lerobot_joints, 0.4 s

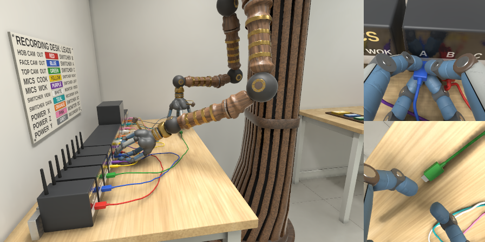R joints -49 -24 29 115 11 -93 14, 384 -216 54, 0 0 -100, 99 15 0, 33, tips 0 -26 163, 146 0 158, 0 26 162, -146 0 158. L joints -69 -21 40 86 -58 -33 -135, 649 256 46, 89 14 -44, 43 -60 67, 13, tips 0 14 176, 19 2 179, -3 -18 178, -16 -3 177. Torso joints 601. Base. Camera 333 1179 436, 3 -97 -25, -100 -2 -3
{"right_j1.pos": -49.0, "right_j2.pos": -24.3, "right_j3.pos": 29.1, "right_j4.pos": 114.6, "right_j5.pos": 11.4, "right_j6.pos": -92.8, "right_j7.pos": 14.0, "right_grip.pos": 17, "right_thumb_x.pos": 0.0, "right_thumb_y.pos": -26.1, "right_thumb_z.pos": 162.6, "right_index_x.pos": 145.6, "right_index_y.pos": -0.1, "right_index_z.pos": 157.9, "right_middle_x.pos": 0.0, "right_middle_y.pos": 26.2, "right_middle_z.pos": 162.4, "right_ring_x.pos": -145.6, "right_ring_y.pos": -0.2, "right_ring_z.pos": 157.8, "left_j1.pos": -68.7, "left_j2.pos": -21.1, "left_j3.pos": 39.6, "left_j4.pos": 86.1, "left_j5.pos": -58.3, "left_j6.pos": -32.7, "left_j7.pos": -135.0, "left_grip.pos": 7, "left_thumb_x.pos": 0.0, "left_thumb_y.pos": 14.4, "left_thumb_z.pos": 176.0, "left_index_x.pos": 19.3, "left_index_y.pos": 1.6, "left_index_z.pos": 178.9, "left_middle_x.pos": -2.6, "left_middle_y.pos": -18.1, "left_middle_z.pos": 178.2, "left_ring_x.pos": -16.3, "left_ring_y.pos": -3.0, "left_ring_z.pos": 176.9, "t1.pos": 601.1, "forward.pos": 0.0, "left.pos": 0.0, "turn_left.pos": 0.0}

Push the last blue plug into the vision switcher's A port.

{"right_j1.pos": -49.0, "right_j2.pos": -24.3, "right_j3.pos": 29.1, "right_j4.pos": 114.6, "right_j5.pos": 11.4, "right_j6.pos": -92.8, "right_j7.pos": 14.0, "right_grip.pos": 17, "right_thumb_x.pos": 0.0, "right_thumb_y.pos": -25.4, "right_thumb_z.pos": 162.5, "right_index_x.pos": 146.1, "right_index_y.pos": -0.1, "right_index_z.pos": 158.0, "right_middle_x.pos": -0.1, "right_middle_y.pos": 27.0, "right_middle_z.pos": 162.3, "right_ring_x.pos": -144.8, "right_ring_y.pos": -0.2, "right_ring_z.pos": 158.2, "left_j1.pos": -68.9, "left_j2.pos": -20.8, "left_j3.pos": 40.0, "left_j4.pos": 85.8, "left_j5.pos": -57.9, "left_j6.pos": -32.7, "left_j7.pos": -135.6, "left_grip.pos": 18, "left_thumb_x.pos": 0.0, "left_thumb_y.pos": 26.6, "left_thumb_z.pos": 178.9, "left_index_x.pos": 27.5, "left_index_y.pos": -0.3, "left_index_z.pos": 178.7, "left_middle_x.pos": 0.4, "left_middle_y.pos": -27.8, "left_middle_z.pos": 179.2, "left_ring_x.pos": -27.2, "left_ring_y.pos": 0.4, "left_ring_z.pos": 178.8, "t1.pos": 601.1, "forward.pos": -0.4, "left.pos": 0.0, "turn_left.pos": 0.0}
